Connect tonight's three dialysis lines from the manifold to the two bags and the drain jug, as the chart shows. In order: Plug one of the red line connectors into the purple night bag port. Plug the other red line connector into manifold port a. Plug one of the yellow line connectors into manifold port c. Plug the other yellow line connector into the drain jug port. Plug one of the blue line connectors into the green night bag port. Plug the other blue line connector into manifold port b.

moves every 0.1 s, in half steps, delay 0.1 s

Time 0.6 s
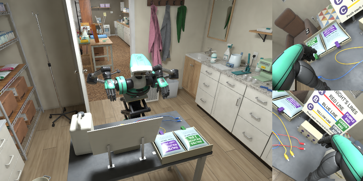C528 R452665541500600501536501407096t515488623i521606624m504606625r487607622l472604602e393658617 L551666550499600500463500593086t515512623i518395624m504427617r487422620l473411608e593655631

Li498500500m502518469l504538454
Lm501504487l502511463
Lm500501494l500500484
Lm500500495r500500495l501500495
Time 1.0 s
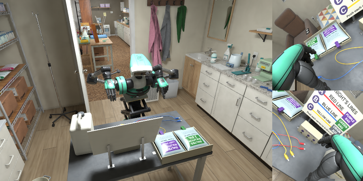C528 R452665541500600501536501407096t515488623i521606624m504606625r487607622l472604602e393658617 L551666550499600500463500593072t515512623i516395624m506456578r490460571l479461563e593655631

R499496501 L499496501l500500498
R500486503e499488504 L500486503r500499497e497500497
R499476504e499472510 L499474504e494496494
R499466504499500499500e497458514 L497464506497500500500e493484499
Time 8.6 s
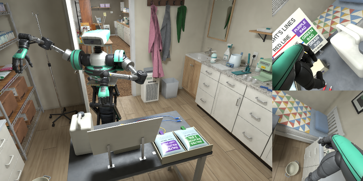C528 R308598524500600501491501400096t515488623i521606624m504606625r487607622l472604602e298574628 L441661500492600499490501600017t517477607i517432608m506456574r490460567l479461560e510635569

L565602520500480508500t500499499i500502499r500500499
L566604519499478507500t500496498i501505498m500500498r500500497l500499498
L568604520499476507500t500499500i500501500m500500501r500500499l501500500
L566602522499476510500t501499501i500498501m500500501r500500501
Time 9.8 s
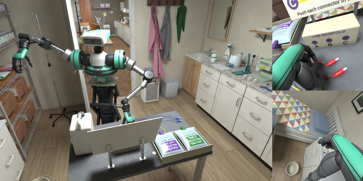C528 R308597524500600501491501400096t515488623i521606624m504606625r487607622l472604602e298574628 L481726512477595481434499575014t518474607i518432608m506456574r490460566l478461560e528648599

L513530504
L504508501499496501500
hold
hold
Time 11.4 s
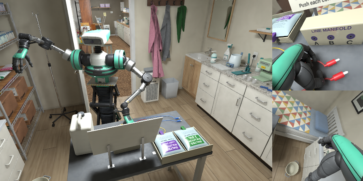C528 R308597524500600501491501400096t515488623i521606624m504606625r487607622l472604602e298574628 L479732508477595477428500570014t518474607i518432608m506456574r490460566l478461560e523655597

L480522474500498500500
L494520483
L507512487
L514510489
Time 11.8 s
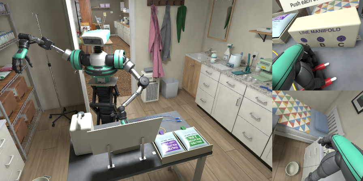C528 R308598524500600501491501400096t515488623i521606624m504606625r487607622l472604602e298574628 L475736501478595477428500569014t518474607i518432608m506456574r490460566l478461560e516660593

L513514490t499500500
L509520494e497500494
L503520497
L501510499
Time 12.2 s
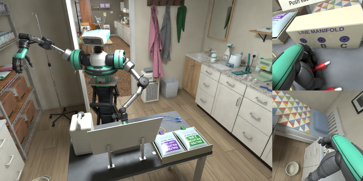C528 R308598524500600501491501400096t515488623i521606624m504606625r487607622l472604602e298574628 L477739500478595477428500569014t517474606i518433608m506456574r490460566l478461560e516660592

hold
hold
hold
Li499500501
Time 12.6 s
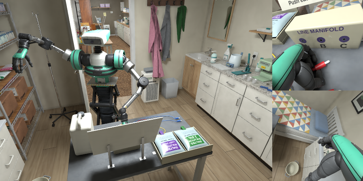C528 R308597524500600501491501400096t515488623i521606624m504606625r487607622l472604602e298574628 L477739499478595476428500569014t518474606i518433607m506456574r490460566l478461560e515660592

Lt499500501
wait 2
L499510501t500497501i500504501
L497508503t500495500i501505500
L494508503
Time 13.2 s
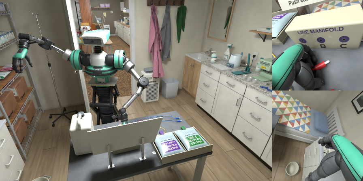C528 R308597525500600501491501400096t515488623i521606624m504606625r487607622l472604602e298574628 L477739499478595476427500569012t517473606i517435608m506456574r490460566l478461560e515660592

Li501505500
Lt500498501i500505501
L499506501
Lt500502501i500505500
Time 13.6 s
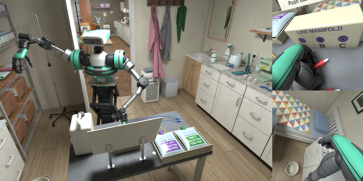C528 R308597524500600501491501400096t515488623i521606624m504606625r487607622l472604602e298574628 L476739499478595476427500569005t518469606i518440608m506456574r490460566l478461560e515660592

Lt500498499i500503498r500500499
Lt501493497i502507496m500500497r500500497l501500498
Lt501488495i502510494
Lt501488495i502511494m500500497r500500497l501500497
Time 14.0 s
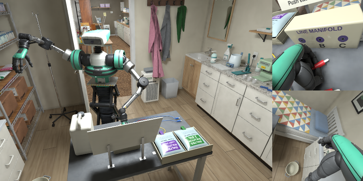C528 R308598524500600501491501400096t515488623i521606624m504606625r487607622l472604602e298574628 L476739499478595476427500569003t518467605i519442607m506456573r490459565l479461559e515660592

Lm500500497r500500497
Li502511495m500500497l500500497
Li502512495m500500497r500500497
L500502503m500500497l500500498
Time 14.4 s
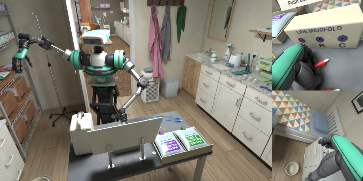C528 R308597524500600501491501400096t515488623i521606624m504606625r487607622l472604602e298574628 L476739499478595476427500569002t518466605i518442607m506456569r490459562l479461556e515660591

L503494503t501489495m500500497r500500497l500499498
L511472506503494503500
L527448507506486506500t500490495i502511494m500500497r499499497l500499498
L559442517508472511500t501491496i502510495l500499498
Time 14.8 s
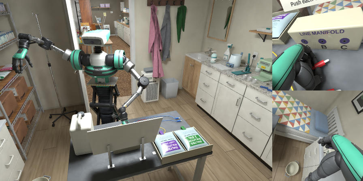C528 R308598524500600501491501400096t515488623i521606624m504606625r487607622l472604602e298575628 L478735500478595477425499567002t518466606i518442608m506456566r491459559l479460553e516659592

L589448527513458518500t501490495i502512494m500499498
L610462535515450524500t502488494i503513493m500499498r500499499l500499499
L616476535514448526500m500499499e548446531
L619488538511450526500r500499499
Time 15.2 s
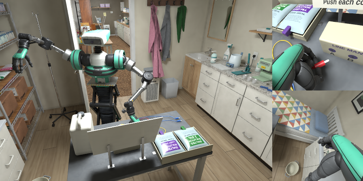C528 R308598524500600501491501400096t515488623i521606624m504606625r487607622l472604602e298574628 L496726506471593477410482540002t518466606i518442608m506455563r490458557l478458551e526651598

L617494539508450526500r500499499
L617502542505448528500t501490495i502511494
L616506540503448528500t501491496i502510495
L610510537500450525500t500495498i501507497l500500499
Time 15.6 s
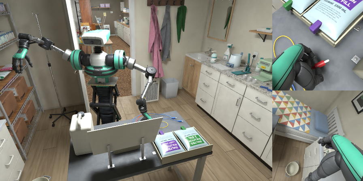C528 R308598524500600501491501400096t515488623i521606624m504606625r487607622l472604602e298575628 L520725514463587468408462504002t517466606i518442608m506455563r490457556l478458551e534640605

L597514533497454523500t501494497i502507496
L575518527496464518500t501495498
L551516520496476513500
L525510511497488506500
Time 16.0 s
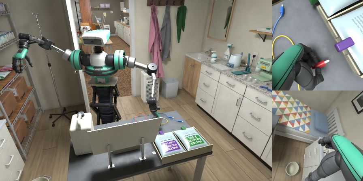C528 R309597524500600501491501400096t515488623i521606624m504606625r487607622l472604602e298575628 L539728520461580454417448479003t517466606i519442609m506455563r490457556l478458550e537634610

hold
hold
L500500500
L501500499
L504500493503500500500
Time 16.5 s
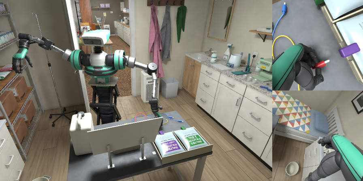C528 R308598524500600501491501400096t515488623i521606624m504606625r487607622l472604602e298575628 L541728521462579452419447477003t517467606i519442609m506455563r490457556l478458550e538633611

L507500484504498501500
L510502476504498501500
L511500472504500501500
L510500473
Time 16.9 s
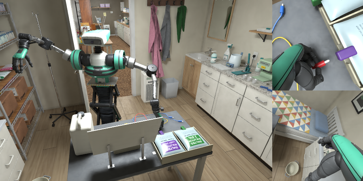C528 R308598524500600501491501400096t515488623i521606624m504606625r487607622l472604602e298575628 L543729517461580454419446475003t518467606i519442609m506455563r490457556l478458550e536636609

L507498476
L504500482
L503500489
L503500492
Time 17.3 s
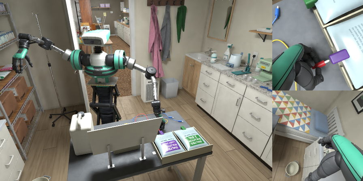C528 R308598524500600501491501400096t515488623i521606624m504606625r487607622l472604602e298575628 L544729513461580455420446475003t518467606i519442609m506455563r490457556l478458550e534641605

L503498494
L503498494
L503500494
hold
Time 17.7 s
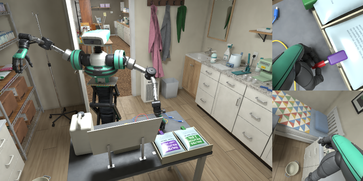C528 R308598524500600501491501400096t515488623i521606624m504606625r487607622l472604602e298575628 L544729512461580455420446475003t517467606i519442608m506455563r490457556l478458550e533642604

Lt502493496i500508496l501500501
L500498497t503491496i501509495
Lt503490495i501510494
Lt503489495i502511494
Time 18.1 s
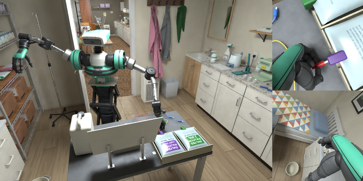C528 R308598524500600501491501400096t515488623i521606624m504606625r487607622l472604602e298575628 L544729511461580455419446475003t517466606i519442608m506455563r490457556l478458551e533642604

Lt503485492i503514491
L501500496500498500500t504478487i505520486m500500501
L501500496503496500500t504477485i505522484
L501498493504494501500
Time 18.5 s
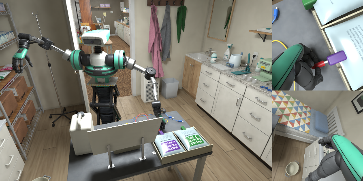C528 R308598524500600501491501400096t515488623i521606624m504606625r487607622l472604602e298575628 L545729511461580455420447474001t517465605i518443608m506455563r490457556l478458551e533642604

L501498490504492501500m500500499
L504500487504490501500
L503500486507488501500
L506498483508486503500
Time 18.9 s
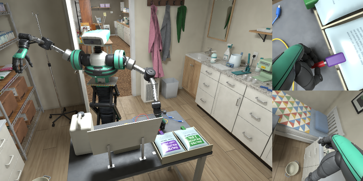C528 R308597524500600501491501400096t515488623i521606624m504606625r487607622l472604602e298575628 L545729510463582455422447467001t516465605i519442608m506455563r490457556l478458551e531644602

L504498482508484503500
L506498480507486501500
L506498477507488501500
L506498475507490501500
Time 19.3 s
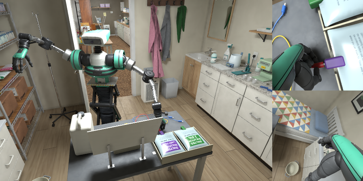C528 R308597525500600501491501400096t515488623i521606624m504606625r487607622l472604602e298575628 L546729509466584457427448456001t513464605i519442608m506455562r490457556l478458551e528646597

L504500479507492501500t509478486
Lt508479487i505523484
L504500482500498500500
hold
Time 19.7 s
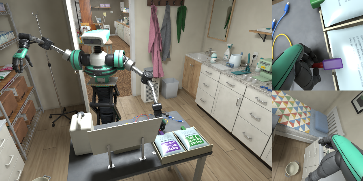C528 R308597525500600501491501400096t515488623i521606624m504606625r487607622l472604602e298575628 L546729508468585458430449451000t512464605i518442608m506455562r490457556l478458551e525648593

hold
L503502492492512500500
L500502500486522497500
L499502504486524497500
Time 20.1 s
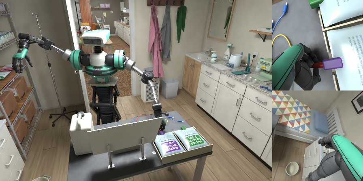C528 R308597525500600501491501400096t515488623i521606624m504606625r487607622l472604602e298575628 L546729508467584457427448456000t512464605i518442608m506455562r490457556l478458551e526647595

L497500506490520499500
L497500506494512500500
Lt505480488i505521486
Lt504484491i504518489m500499499r500499499l500500499
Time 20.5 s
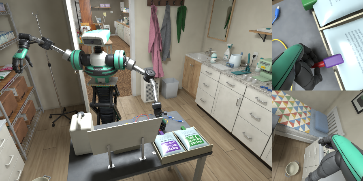C528 R309598524500600501490501400096t515488623i521606624m504606625r487607622l472604602e298575628 L545729508463582456422447468001t515465605i519442608m506455562r490457556l478458551e530645600

Lt502486492i503516490
Lt502488494i503514493
Lt501495498i501505498m500501501r500501500l500500501
Lt500500499i499500500
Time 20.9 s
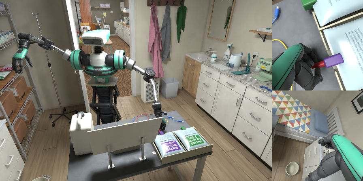C528 R308598524500600501491501400096t515488623i521606624m504606625r487607622l472604602e298575628 L545729508463581456422447468002t516465606i518442608m506454562r490456555l478458550e530645600

Lt500501499i500499499
Lt500502499i500499499
Lt500502500i500499499
Lt499505501i499494499m500500502r500500502l501500501
Lt500509501i499491499m500501506r500501504l501502503
